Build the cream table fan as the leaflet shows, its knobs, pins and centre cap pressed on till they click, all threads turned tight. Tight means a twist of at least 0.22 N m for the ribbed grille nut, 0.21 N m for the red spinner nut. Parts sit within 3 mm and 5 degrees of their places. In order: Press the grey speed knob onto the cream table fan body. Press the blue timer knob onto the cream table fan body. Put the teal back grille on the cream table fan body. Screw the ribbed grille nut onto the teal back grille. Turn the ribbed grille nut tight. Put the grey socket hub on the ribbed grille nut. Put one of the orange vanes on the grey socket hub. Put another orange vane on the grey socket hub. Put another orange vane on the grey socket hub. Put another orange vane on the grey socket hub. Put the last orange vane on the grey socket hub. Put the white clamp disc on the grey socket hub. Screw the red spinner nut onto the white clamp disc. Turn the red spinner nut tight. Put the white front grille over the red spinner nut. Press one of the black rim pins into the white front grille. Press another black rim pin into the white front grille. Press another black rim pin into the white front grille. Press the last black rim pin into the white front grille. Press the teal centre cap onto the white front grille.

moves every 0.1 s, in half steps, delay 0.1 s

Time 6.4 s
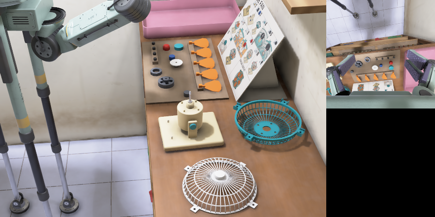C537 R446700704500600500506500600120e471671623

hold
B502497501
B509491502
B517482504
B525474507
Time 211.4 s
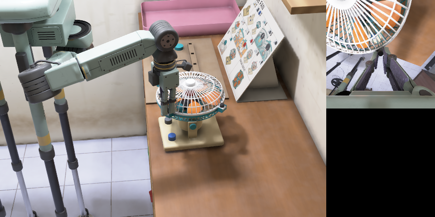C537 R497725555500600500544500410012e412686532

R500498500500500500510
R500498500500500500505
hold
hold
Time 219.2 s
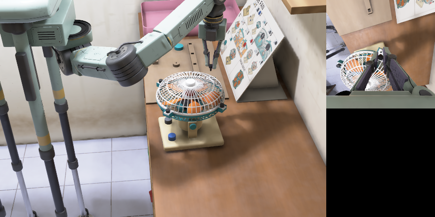C537 R535717605500600500598500481012e470685549

R502502500
hold
hold
R498510500
R498520500
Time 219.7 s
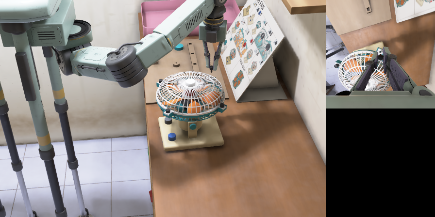C537 R535717605500600500598500481012e470685549

R498522500
R500518500e492494496
R500516500e488484498
R500514500e490488498
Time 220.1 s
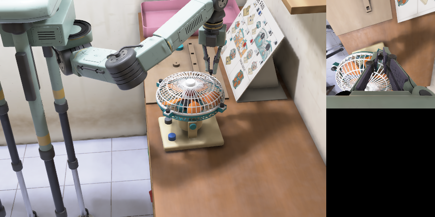C537 R535721605500600500598500481012e469684548

R500514500e494496498
R500516500
R500520500
R500522500
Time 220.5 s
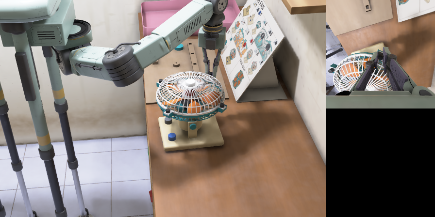C537 R535724605500600500598500481012e468684548

R500526500
R500528500
R500522500
hold
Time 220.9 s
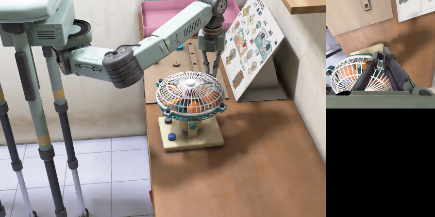C537 R535725605501600499598499481012e468685548

hold
R500510500
R500500500
R500498500
hold
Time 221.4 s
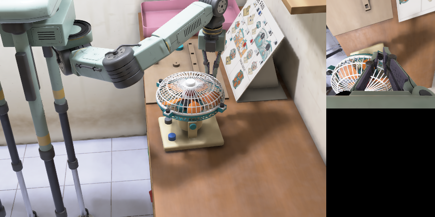C537 R535725605500600500598500481012e468685548

hold
R500498500500498500510
R500498500500498500505
hold
hold
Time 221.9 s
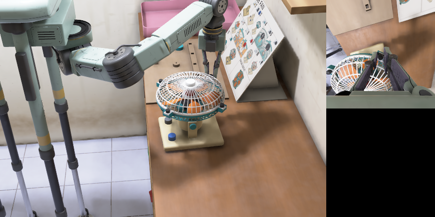C537 R535725605500600500598500482017e468685548

hold
hold
R500482504500502500500
R498468514500504500534
R490470540500510500500
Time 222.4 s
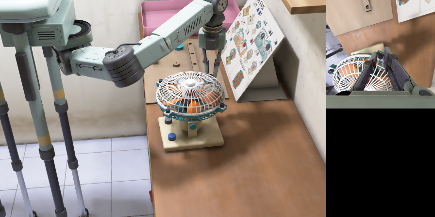C537 R535722606500600500598500480017e469683549

R484484570500518500500
R478502598500524500500
R476516616500530500500
R474524620500532502500e554500552
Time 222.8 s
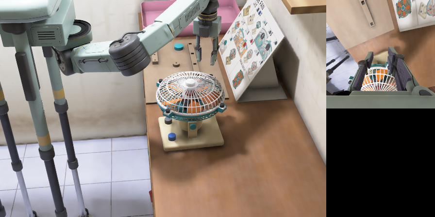C537 R531721626500600499593499463047e475677557

R472530624502532500500e562512558
R474536622502530500500e556504564
R474536620500530500500e562516570
R472538620500530500500e562522576
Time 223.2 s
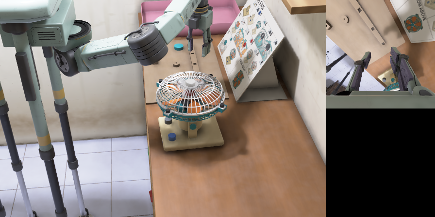C537 R525728653500600499582500443051e489679571

R474542622502532500500e554514584
R476542616502530500500e552528586
R474542616502530498500e548530592
R474546618502530498500
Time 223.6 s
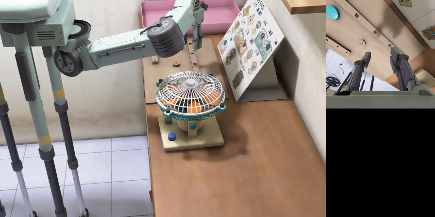C537 R519738679500600499567500426051e501684591

R474546618502530500500
R476544616502530500500
R476546614502530498500
R476548612500530498500
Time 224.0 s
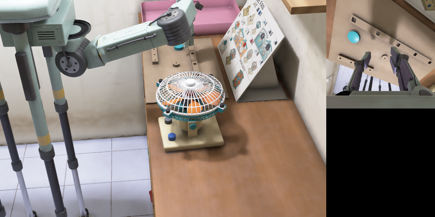C537 R513748705500600500548500412051e506686615

R480546602500526500500
R486536576502520500500
R490528552502514498500
R498514524502506498500
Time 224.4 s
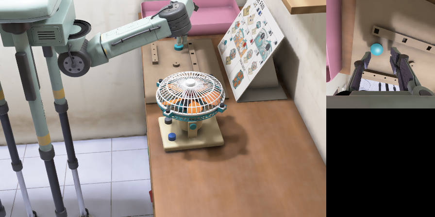C537 R509756723500600499534499406051e505690633

hold
hold
hold
hold
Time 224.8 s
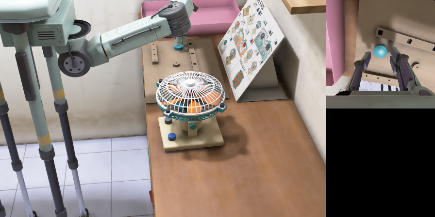C537 R510757723500600500533500406051e505691633

R500500500
R500508500
R500520500
R500528502
R500530502
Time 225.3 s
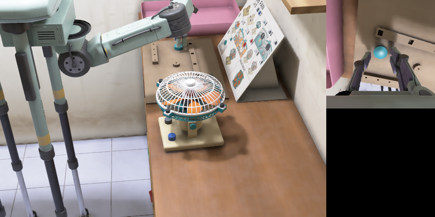C537 R510760724500600500533500406051e506692634

R500524500
R500516500
R500510500
hold
